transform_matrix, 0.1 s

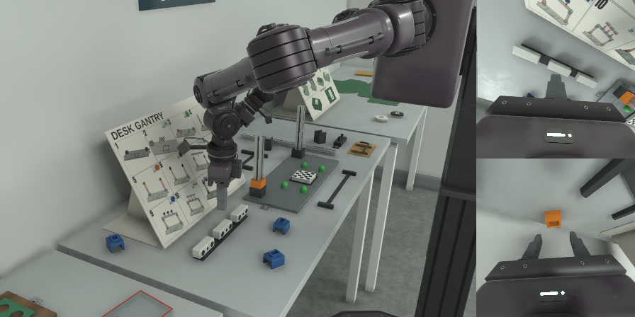R 678 -193 837, 51 45 -73, -65 76 1, 56. L 397 326 873, 0 0 -100, 34 -94 0, 0. Base. Camera -75 1174 1399, 42 -82 -39, -89 -46 2
right matrix: -0.554 -0.655 0.514 0.678 -0.475 0.756 0.450 -0.193 -0.683 0.005 -0.730 0.837; gripper: 0.056
left matrix: 0.939 0.343 -0.003 0.397 0.343 -0.939 -0.005 0.326 -0.005 0.003 -1.000 0.873; gripper: 0.000
base: 0.000 0.000 0.000

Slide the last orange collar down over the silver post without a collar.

right matrix: -0.553 -0.651 0.520 0.680 -0.477 0.759 0.444 -0.195 -0.683 -0.002 -0.730 0.834
left matrix: 0.939 0.343 -0.003 0.396 0.343 -0.939 -0.005 0.327 -0.005 0.003 -1.000 0.873
